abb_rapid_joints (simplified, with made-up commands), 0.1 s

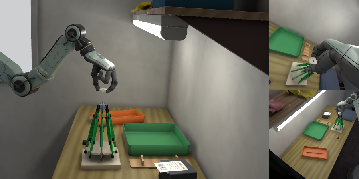R joints -51 51 91 2 -105 -2, 501 563 323, 0 0 -100, 59 81 0, 28, tips 19 32 149, 31 80 150, 8 79 150, -13 52 68. Torso joints 574. Base. Camera 1746 111 634, -88 42 -23, 42 91 6
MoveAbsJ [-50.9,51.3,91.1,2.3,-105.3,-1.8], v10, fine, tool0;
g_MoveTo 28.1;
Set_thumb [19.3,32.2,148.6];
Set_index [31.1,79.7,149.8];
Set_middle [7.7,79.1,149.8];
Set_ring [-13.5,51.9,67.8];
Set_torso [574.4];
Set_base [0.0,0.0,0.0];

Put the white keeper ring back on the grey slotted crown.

MoveAbsJ [-47.7,51.2,88.8,5.0,-103.1,-4.9], v300, fine, tool0;
g_MoveTo 13.2;
Set_thumb [20.0,39.7,146.8];
Set_index [30.2,75.5,148.7];
Set_middle [8.0,76.1,148.8];
Set_ring [-13.4,51.3,68.1];
